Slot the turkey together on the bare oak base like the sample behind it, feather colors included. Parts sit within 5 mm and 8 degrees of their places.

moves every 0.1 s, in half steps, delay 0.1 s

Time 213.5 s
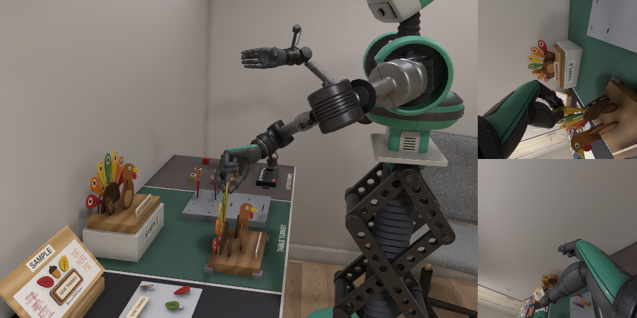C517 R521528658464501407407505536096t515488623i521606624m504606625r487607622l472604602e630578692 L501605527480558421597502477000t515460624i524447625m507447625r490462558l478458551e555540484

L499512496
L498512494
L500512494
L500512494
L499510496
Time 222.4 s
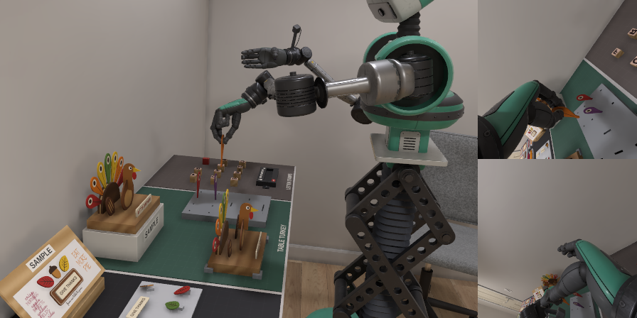C517 R521528658465501407407505535096t515488623i521606624m504606625r487607622l472604602e630578692 L496589587485588456598507480000t515460624i524447626m506446625r490458556l478458551e538540517

L519506396468500503500
L520516398468500505500e515490445
L519526401468498505500e516492449
L518538405470498503500e518502455
L518550411473500502500e519510459
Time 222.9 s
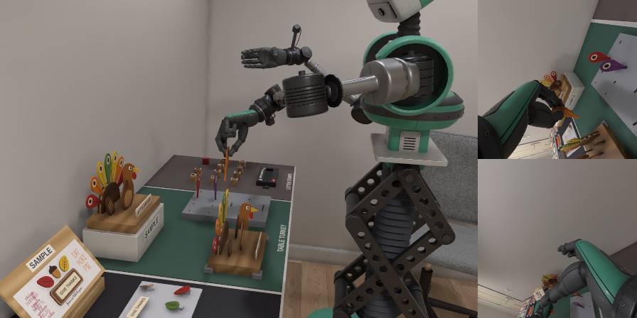C517 R521528658464501407407505535096t515488623i521606624m504606625r487607622l472604602e630578692 L501593559481571433597505478000t515460624i524447626m506446625r490458556l478458551e543538503

L513556423478500502500e518514468
L508556437482500503500e514516477
L504548451486500502500
L503540460490500501500
L500528473494500502500
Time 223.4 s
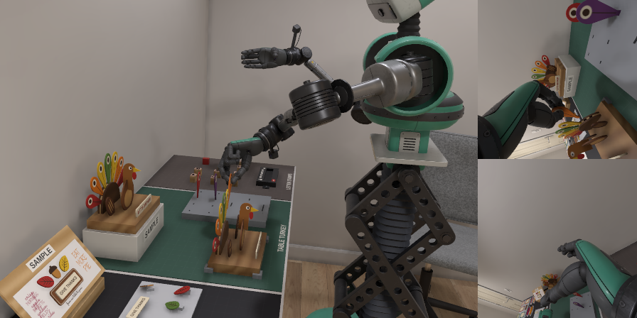C517 R521528658464501407407505536096t515488623i521606624m504606625r487607622l472604602e630579693 L503607542479560422597504477000t515460624i524447626m506446625r490458556l478458551e547542496

L499518482
L499510490
hold
hold
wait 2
Lr500502501
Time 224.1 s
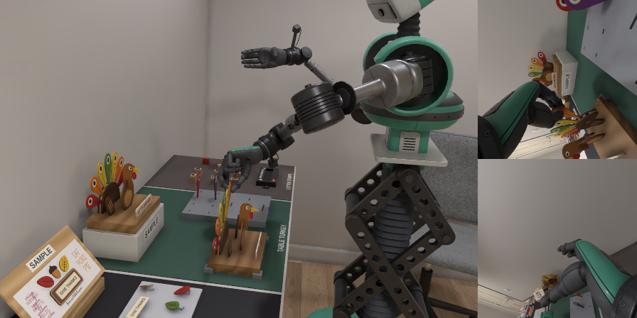C517 R521528658464501407407505536096t515488623i521606624m504606625r487607622l472604602e630579693 L503609540479559422597504477000t515460624i524447626m506446625r490461558l478458551e548543495

hold
hold
Lr500502501
hold
Lr500502501
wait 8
L502500499
L504502499499500504500
L504506499500498508500
L506506498502498508500
L503504497
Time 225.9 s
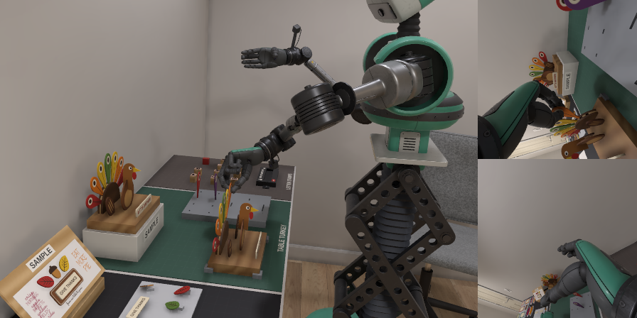C517 R521528658464501407407505536096t515488623i521606624m504606625r487607622l472604602e630579692 L503610540477558422597508478000t515460624i524447626m506446625r490462558l478458551e548544495

L501504496499500502500
L499504496
L499502496
L498500494
L498502494
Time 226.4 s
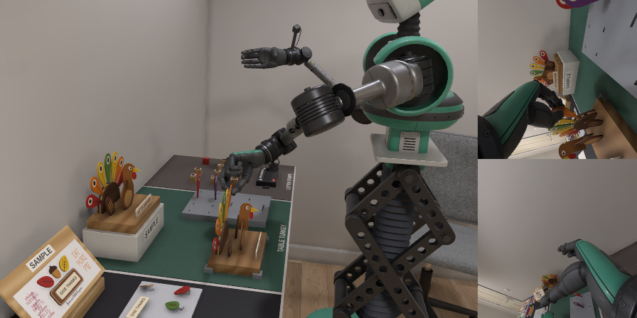C517 R521528658464501407407505536096t515488623i521606624m504606625r487607622l472604602e630579693 L503611539477558422597510478000t515460624i524447626m506446625r490462558l478458551e548544495

L496502495
L498502494
L498504494
L500508494
L500510492
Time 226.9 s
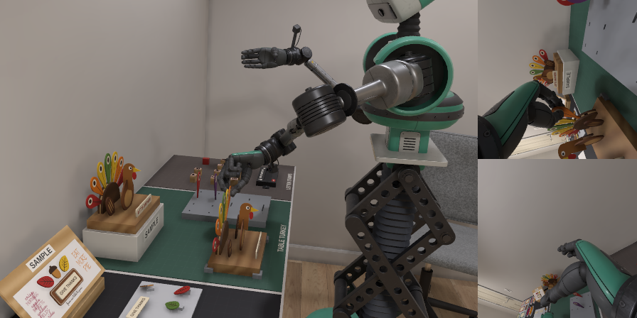C517 R521528658464501407407505536096t515488623i521606624m504606625r487607622l472604602e630579693 L503612537476558422597510478000t514460624i524447625m506446625r490462558l478458551e548545494

L499510490
L499510490
L499510490
L499508490
L499508490
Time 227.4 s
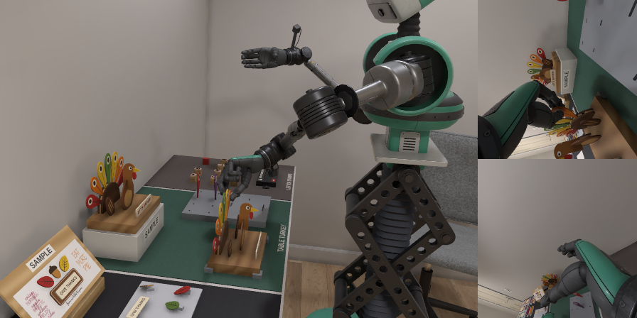C517 R521528658464501407407505536096t515488623i521606624m504606625r487607622l472604602e630579692 L503614535477558422597510478000t514460624i524447625m506446625r490462558l478458551e549545493

L500508492
hold
L499502496
hold
hold
hold
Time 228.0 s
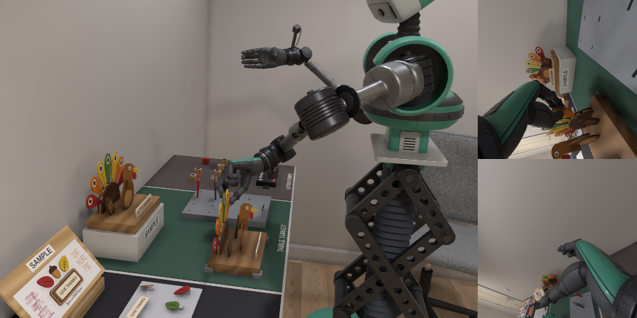C517 R521528658464501407407505536096t515488623i521606624m504606625r487607622l472604602e630579693 L503615534476558422597510478000t514460624i524447625m506446625r490462558l478458551e550545493

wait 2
Lt501490497i499505498m500505498
Lt500499500i500501500m500501500
Lt500501500i500499500m500499500
Lt500501500i500498500m500498500
Lt500502500i500498500m500498500
Lt500502500i500497500m500497500
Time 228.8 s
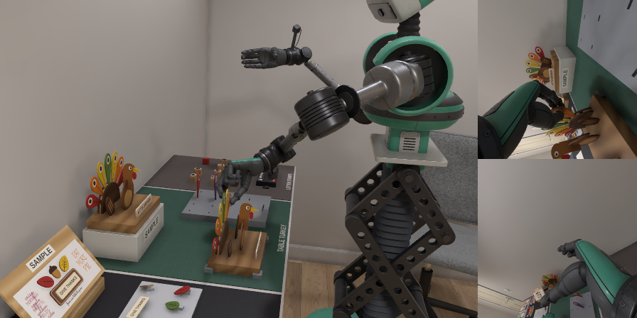C517 R521528658464501407407505535096t515488623i521606624m504606625r487607622l472604602e630579692 L503615534477558422597510478003t514462624i524445626m506444625r490462558l478458551e550545493

Lt501506500i500493500m500495500r500500502l500501501
Lt501505500r500499505l501502505
Li500496500m500497500r500499504l500501503
Ll501502505
Lr500500502l500501504
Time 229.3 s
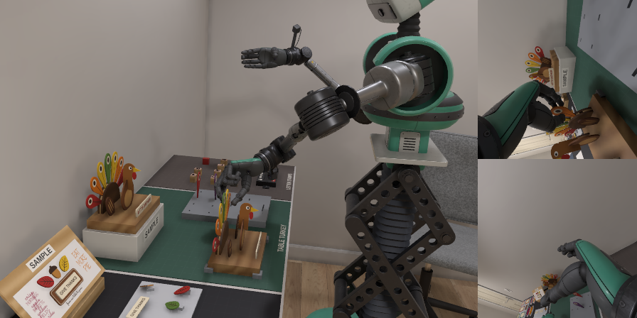C517 R521528658464501407407505536096t515488623i521606624m504606625r487607622l472604602e630579692 L502615534477558422597510478014t515467624i524439626m506439625r490461562l478460555e550545493

Lr500500502
Ll500500502
Lr500499501
L502494506r500499501e495494506
L505484517l500500501e491492511
L506472534504500499500r500499501e488492516
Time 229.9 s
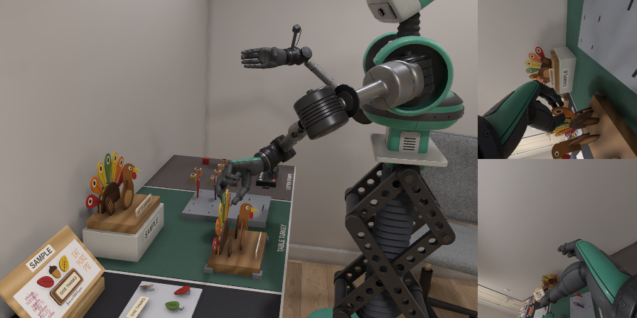C517 R521528658464501407407505536096t515488623i521606624m504606625r487607622l472604602e630578692 L503614536476558422597510478014t515468624i524439626m506439625r490461565l478461559e549544494

L503462551510500497500
L494460564518500497500
L480470566528500496500
L471480565536502494500
L469486557538502493500
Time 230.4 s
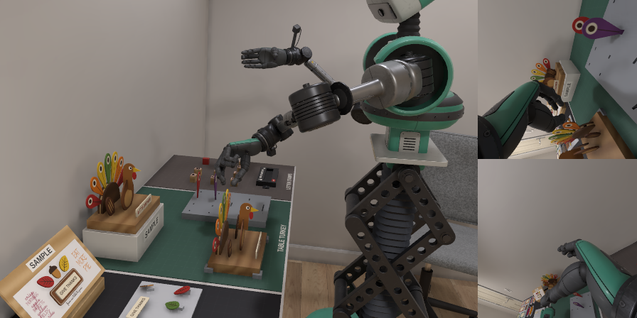C517 R521528658464501407407505536096t515488623i521606624m504606625r487607622l472604602e630579693 L501607550478571433597510479014t515468624i524439626m506439625r490460566l478461560e546543498

L469488551538502495500
L470490546538502495500e501492496
L471492544540502494500
L471494544540502494500
L471496542538502495500
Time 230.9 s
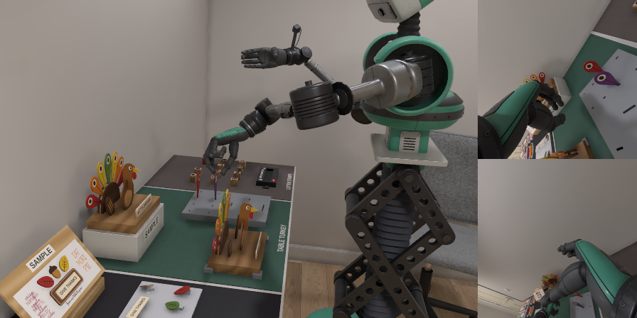C517 R521528658464501407407505536096t515488623i521606624m504606625r487607622l472604602e630578692 L492605567483592466598511482014t515468624i524439626m506439625r490460566l478461560e546542497

L471496542538502495500
L471496544538502495500
L470498546538502495500
L468502547538502495500
L468504547534502496500e497508509
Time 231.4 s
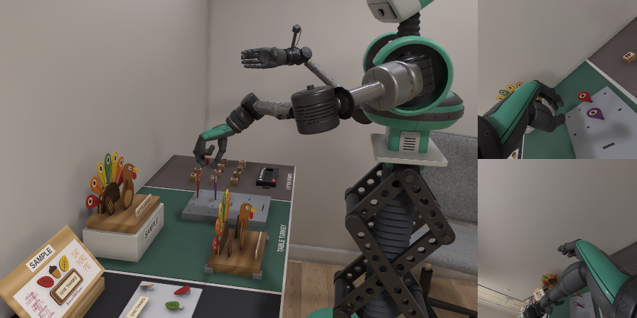C517 R521528658464501407407505536096t515488623i521606624m504606625r487607622l472604602e630578692 L484604581489599500598511485014t515468624i524439626m506439625r490460566l478461560e547545497

L471508544530502497500
L477514540525502499500
L482520530518502499500
L489520518513500500500
L494516508508500500500
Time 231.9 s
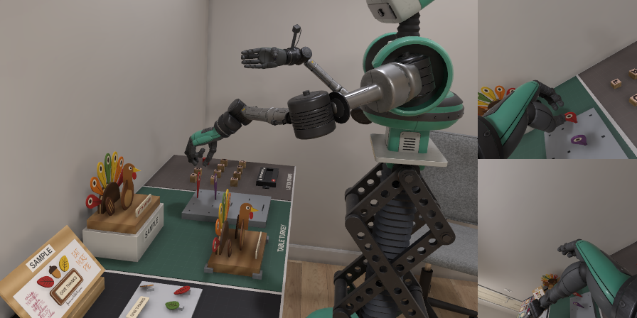C517 R521528658464501407407505536096t515488623i521606624m504606625r487607622l472604602e630579693 L478608591491597521598512486014t515468624i524439626m506439625r490460566l478461560e546549501

L499508502
hold
hold
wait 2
L500514500499500498500
L499528502498500494500
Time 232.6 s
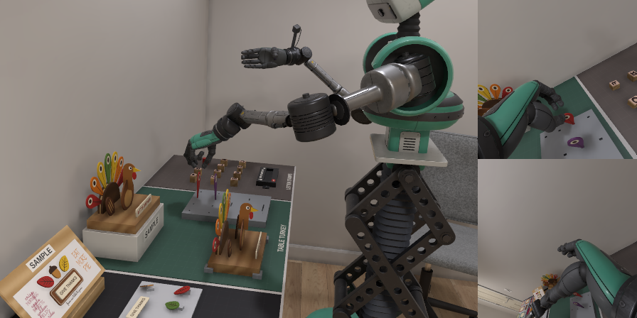C517 R521528658464501407407505536096t515488623i521606624m504606625r487607622l472604602e630579693 L478610591492597522598512486014t515468624i524439626m506439625r490460566l478461560e546550502

L499538502498500494500
L498540501
L500534500
L501524498
L502512499
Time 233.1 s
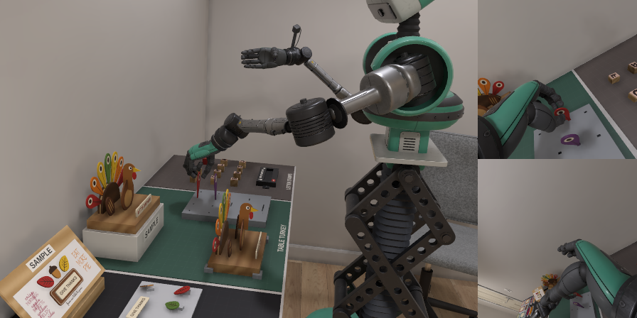C517 R521528658464501407407505536096t515488623i521606624m504606625r487607622l472604602e630579693 L478619592495598521599509486014t515468624i524439626m506439625r490460566l478461560e546554504

L500504500
Le496492501
hold
hold
Lt500497500i500504500m500503500
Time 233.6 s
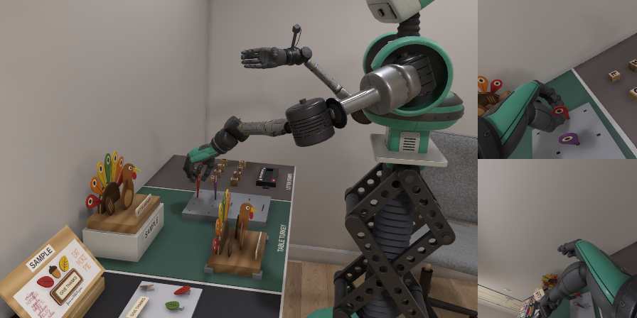C517 R521528658464501407407505536096t515488623i521606624m504606625r487607622l472604602e630579693 L478621592495598521599509486014t515468624i524439626m506439625r490460566l478461560e546553505

Lt500495500i500506500m500505500
Li500506500m500505500
Lt500496500i500506500m500505500
Lt500496500i500506500m500505500
Lt500496500m500505500
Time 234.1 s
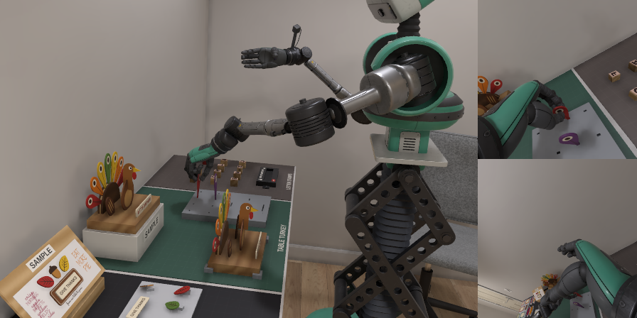C517 R521528658464501407407505536096t515488623i521606624m504606625r487607622l472604602e630579693 L478620591495598521599509486002t515462624i524446626m506445625r490460566l478461560e546553505

Lt500497499i499503499m500501499
Lt501490496i498506497m500503497r500500498l501500498
Lt502483493i497508496m499506496r500500497
Lt502480492i498508496m499507497l501500497
Li498507496m499505497r500500497
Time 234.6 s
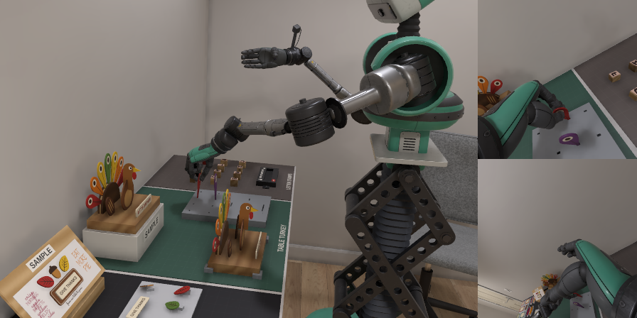C517 R521528658464501407407505536096t515488623i521606624m504606625r487607622l472604602e630579693 L478620591495598521599509486000t515462624i523450626m506448624r491460563l479461558e546553505

Lr500500497l501500497
hold
Li498507496m500505498r500500497l500500498
Ll500500498
Lr499500497l500500498
hold
Lr499499498l500499498
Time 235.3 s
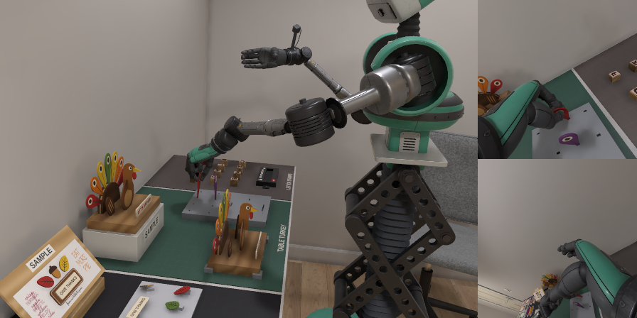C517 R521528658464501407407505536096t515488623i521606624m504606625r487607622l472604602e630579693 L478620591495598521599509486000t515462624i523449626m506448624r490460558l479460553e546553505

L502496499
L502484499
L502468499498500501500r500498499l500499499
L511456488492500500500
L525462472482500501500
L533478463472500504500t504482493i499505497r500499500l500499500
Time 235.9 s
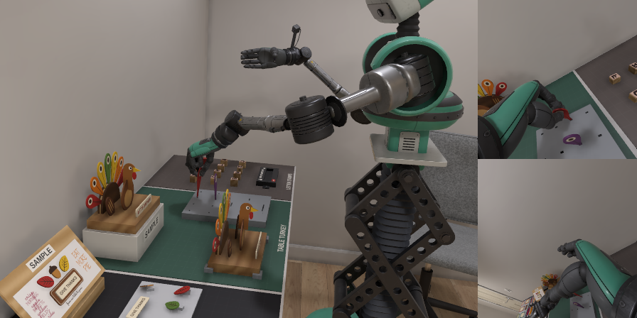C517 R521528658465501407407505535096t515488623i521606624m504606625r487607622l472604602e630579693 L480614589494598517599508486000t513462624i523451625m506447625r490458556l478459551e546549502

L534492459466500504500
L534500459461500503500
L534504461461500503500
L533506465461500503500e492488509
L532506466462500505500t505481492e491488513
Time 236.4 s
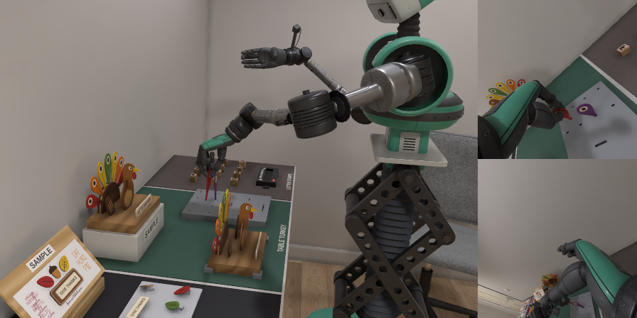C517 R521528658464501407407505535096t515488623i521606624m504606625r487607622l472604602e630579693 L489613577490598485598507483000t513462624i523451625m506447625r490457556l478458551e545546501

L530508466460500506500
L530508466462500505500
L530510466462500505500
L529510464462500505500
L530512462462500505500
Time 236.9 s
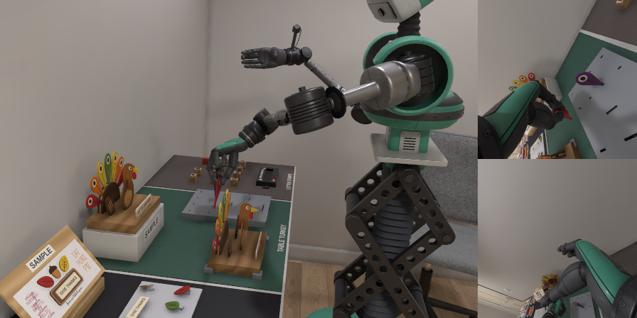C517 R521528658464501407407505536096t515488623i521606624m504606625r487607622l472604602e630578692 L496615566484586451598506480000t514462624i523451625m506447625r490457556l478458551e544547504

L529514458462500505500
L527514459464500504500e496504514
L525514459468500505500e497502509
L519514459475500505500
L513516461480500504500
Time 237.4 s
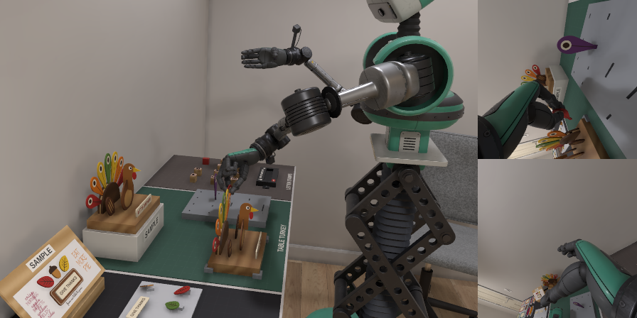C517 R521528658464501407407505536096t515488623i521606624m504606625r487607622l472604602e630579692 L503618554480565427597505478000t514462624i523451625m506447625r490457556l478458551e543548507

L507514467486498502500
L501510477492498500500
Lt506481493i499504498
hold
L500500500
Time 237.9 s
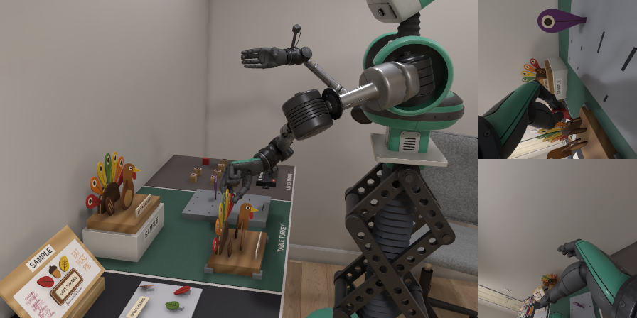C517 R521528658464501407407505536096t515488623i521606624m504606625r487607622l472604602e630578692 L504620547480558421597504478000t514462624i523451625m506447625r490457556l478458551e544549506

hold
Lt506480492m499507496r500502501
Li499503498
hold
Li499504498r500502501
Lm500506497
